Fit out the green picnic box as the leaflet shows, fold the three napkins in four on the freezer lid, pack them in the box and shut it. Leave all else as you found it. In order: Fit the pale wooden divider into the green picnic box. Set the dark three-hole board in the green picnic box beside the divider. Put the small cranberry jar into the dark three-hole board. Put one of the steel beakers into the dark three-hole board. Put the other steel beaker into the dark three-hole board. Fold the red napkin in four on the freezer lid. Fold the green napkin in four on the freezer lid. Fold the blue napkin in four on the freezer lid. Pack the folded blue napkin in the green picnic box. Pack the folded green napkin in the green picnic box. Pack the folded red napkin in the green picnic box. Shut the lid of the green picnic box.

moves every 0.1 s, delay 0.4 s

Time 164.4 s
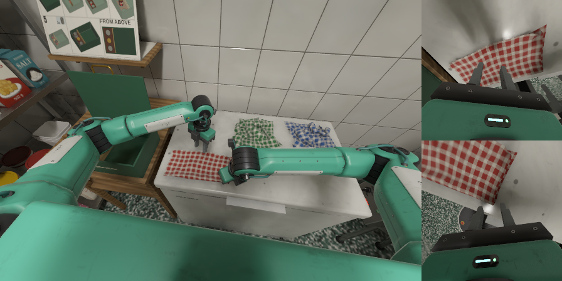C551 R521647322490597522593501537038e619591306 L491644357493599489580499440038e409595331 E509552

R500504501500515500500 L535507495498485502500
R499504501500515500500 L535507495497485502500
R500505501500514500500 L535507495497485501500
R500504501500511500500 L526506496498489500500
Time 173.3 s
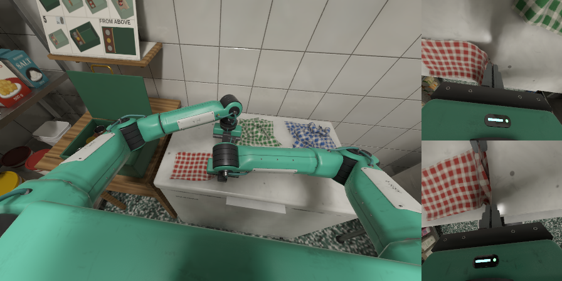C551 R513643325503597524599501487002e603599311 L515643355497597476599500487002e431596337 E509552

R492475506501489497500e492464514 L481475504500489496500
R492475506501488496500e492468512 L481475505500489497500
R492475506500489496500 L482475505500489497500
R493475506500489497500 L482475505500489496500
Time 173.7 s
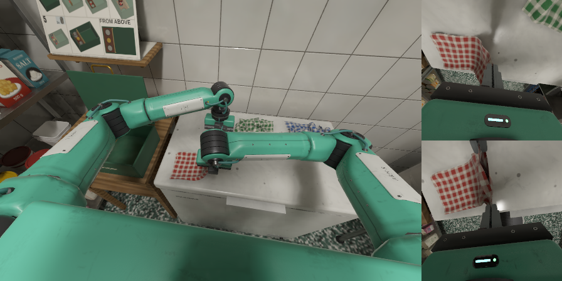C551 R506631327503597524600499490002e595588319 L507631356499597476600499490002e421584340 E509552

R493475506500489497500e493471507 L481475505500489496500
R493474505501489496500e492461508 L481475505500489497500
R492474505501489496500e492466506 L482475505500489497500
R493475506500489497500e494477503 L482475505500489497500
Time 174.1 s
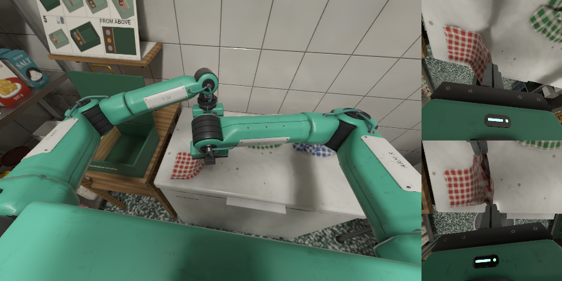C551 R502620330505597525600493507002e591574324 L499620359508597477600493507002e410580337 E509552

R496479509501488497500e497485501 L485479504501488496500
R499483511503487496500 L488483504503487496500
R500485511503487495500 L490485503503487496500
R500485511503487495500 L490485503503487495500
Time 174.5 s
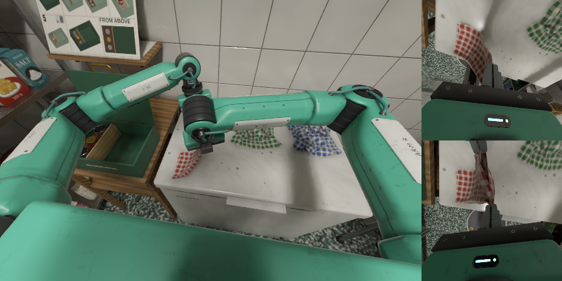C551 R499608333506596527596488524002e587559327 L490608362517596480596488524002e400576334 E509552

R499484511503487496500 L489485504503487495500
R499484511503487496500 L489485504503487496500
R499484511504487496500 L489484503503487496500
R500485511504487496500 L489484503503487495500
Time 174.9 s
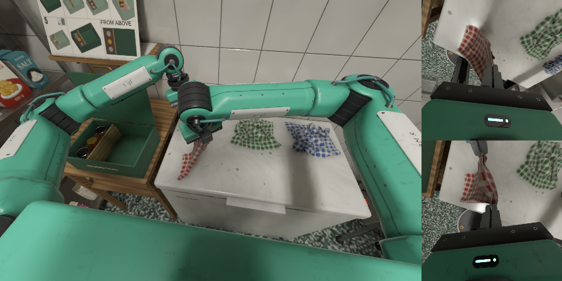C551 R497602338506595531589481542002e586554328 L484602364526596487589481541002e391575330 E509552

R500484511503487496500 L489485503503487495500
R499484511503487496500 L489484504503487496500e488502491
R499484511503487496500 L489484504503487496500e491504492
R500485512503487496500 L489485504503487496500e488500490
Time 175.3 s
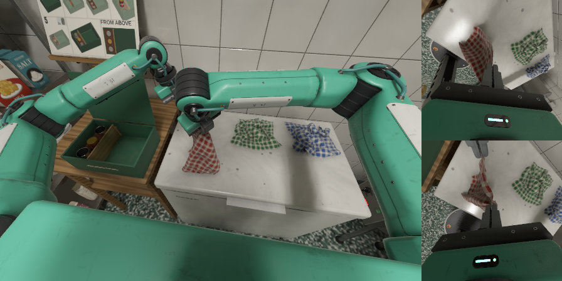C551 R496596342506593536579474556002e586548327 L479596366534594497579474555002e383573325 E509552

R501489514504487497500 L493489504503487497500
R503494515504487498500 L497493504503487498500
R504496516503487499500 L500495504503487498500
R504496517503486499500 L499496504504486499500
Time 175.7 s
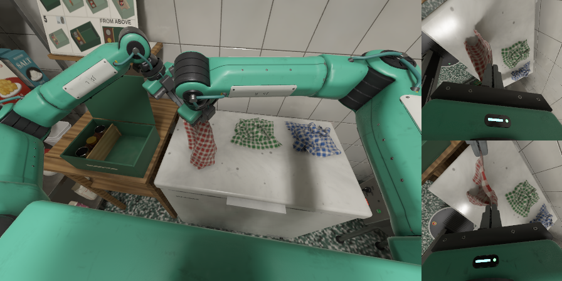C551 R496588349504591542562465570002e586542327 L473588368540591510562465570002e377572320 E509552

R503496517504486499500 L499496504504486499500
R502496515504487499500 L498496504503487498500
R503496515504487499500 L498496503503487498500
R503496516503486498500 L498496503504486499500
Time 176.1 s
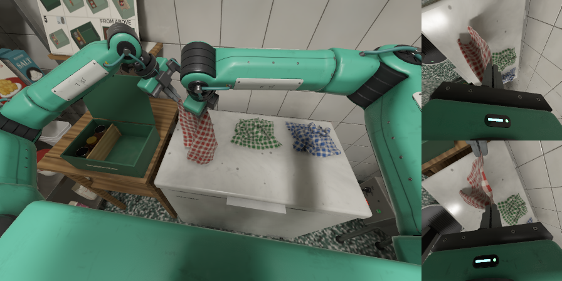C551 R496585356498589546546459579002e590540326 L470585370541589522545459579002e374571317 E509552

R503496516503487498500 L499495503504486499500
R503496515503488499500 L499495503503488499500
R502497508502492500500 L499497502502493499500
R501498502
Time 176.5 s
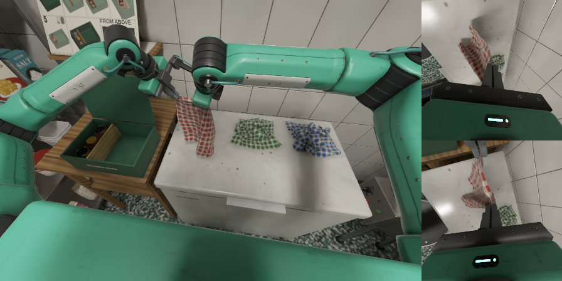C551 R497583364489586550527454584002e595540325 L469583372537586535527454585002e372571316 E509552

R501499499501500500500
hold
hold
hold
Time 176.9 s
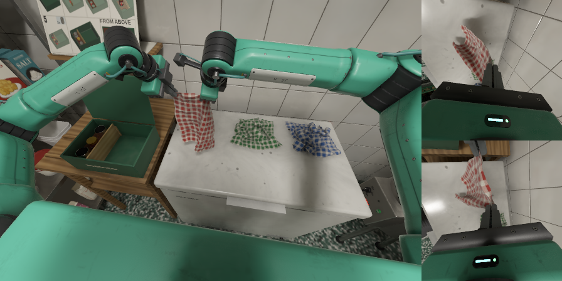C551 R497582370483584551512451586002e598541324 L468582374531584544512450586002e373570316 E509552

hold
R502499498 L502499498
L503499498
hold
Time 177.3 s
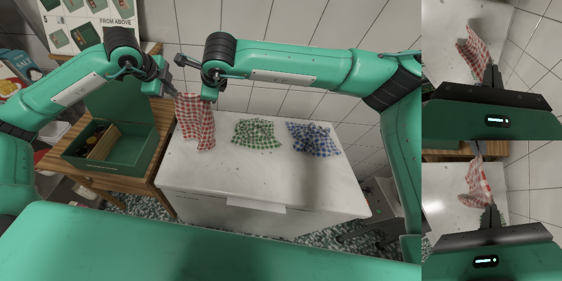C551 R497582370483584552512450586002e598541324 L468582374531584545512450586002e373571316 E509552

hold
hold
hold
hold
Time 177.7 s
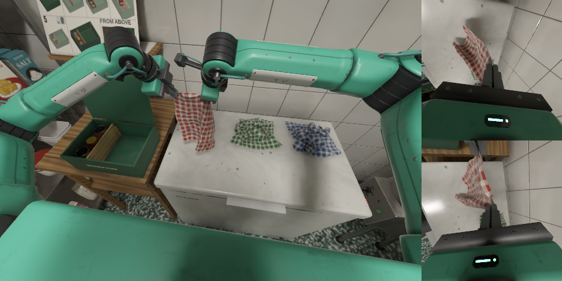C551 R498582370483584552512450586002e598541324 L468582374531584545512450586002e373571317 E509552

hold
hold
hold
hold
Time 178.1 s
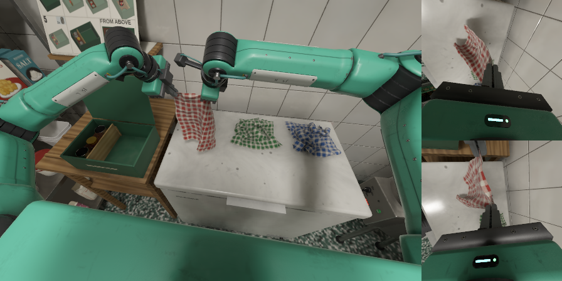C551 R498582370483584551512450586002e598541324 L469582374531584545512450586002e373571317 E509552

hold
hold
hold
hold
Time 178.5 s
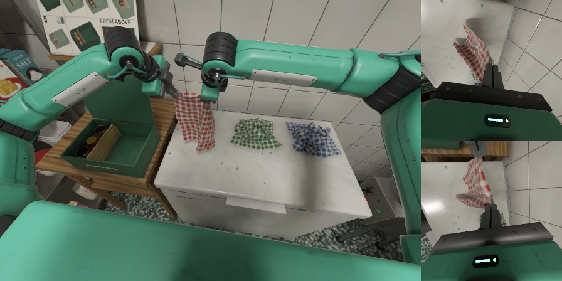C551 R498582370483584551512450586002e598541324 L469582374531584545512450586002e373571317 E509552

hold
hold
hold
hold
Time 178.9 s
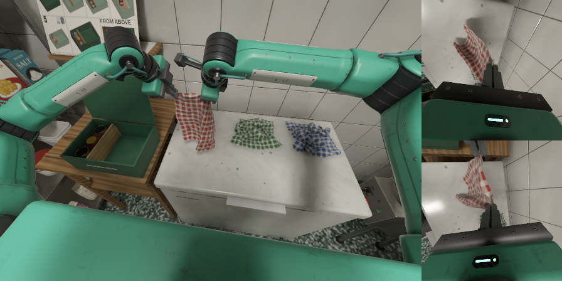C551 R498582370483584551512450586002e598541324 L469582374531584545512450586002e373571317 E509552

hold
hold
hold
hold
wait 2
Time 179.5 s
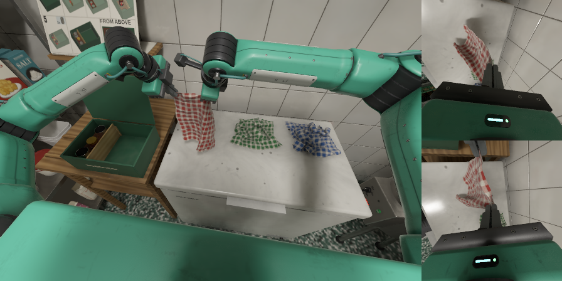C551 R498582370483584552512450586002e598541324 L469582374531584545512450586002e373571317 E509552

R511502504499500500500 L510502504
R520505509 L520505509499500501500
R524507512499500501500 L525507511
R524507512 L524507511499499500500
R522507510499500500500 L522506510
